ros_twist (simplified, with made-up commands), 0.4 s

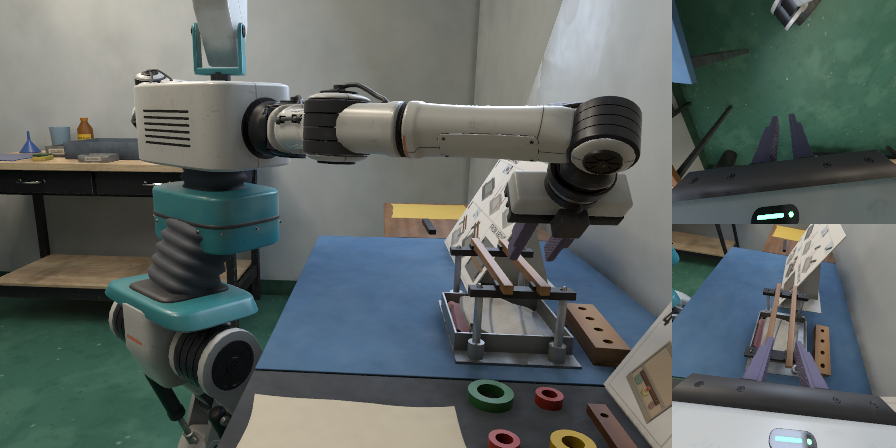R 101 -678 979, 60 45 -66, 60 -80 -1, 39. L 332 276 930, 15 20 -97, -79 62 1, 19. Base. Camera -613 -938 1180, 73 65 -23, 67 -75 0

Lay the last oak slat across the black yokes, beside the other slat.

right_twist: {linear: {x: -0.017, y: 0.203, z: 0.075}, angular: {x: -0.01, y: 0.00, z: 0.00}}
right_gripper: {position: 0.050}
left_twist: {linear: {x: 0.000, y: 0.000, z: 0.000}, angular: {x: 0.00, y: 0.00, z: 0.00}}
left_gripper: {position: 0.019}
cmd_vel: {linear: {x: 0.000, y: 0.000}, angular: {z: 0.000}}
